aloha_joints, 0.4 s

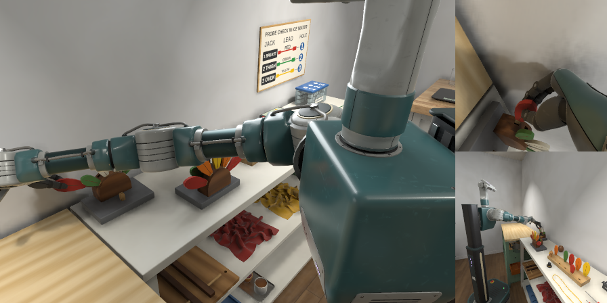R joints 75 20 -68 36 13 -96 36, 687 -376 115, -48 -54 -69, 75 -66 -2, 4, tips 16 36 124, 24 55 125, 6 55 125, -11 43 56, -22 41 51. Torso joints 711. Base. Camera 244 363 619, -2 -88 -48, -100 2 0
[1.308, 0.353, -1.188, 0.630, 0.226, -1.678, 0.626, 0.04, 0.016, 0.036, 0.124, 0.024, 0.055, 0.125, 0.006, 0.055, 0.125, -0.011, 0.043, 0.056, -0.022, 0.041, 0.051, 0.711, 0.000, 0.000, 0.000]

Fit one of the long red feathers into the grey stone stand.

[1.302, 0.366, -1.185, 0.651, 0.228, -1.684, 0.626, 0.00, 0.016, 0.043, 0.122, 0.023, 0.051, 0.124, 0.005, 0.051, 0.124, -0.011, 0.043, 0.056, -0.021, 0.041, 0.052, 0.711, 0.000, 0.000, 0.000]
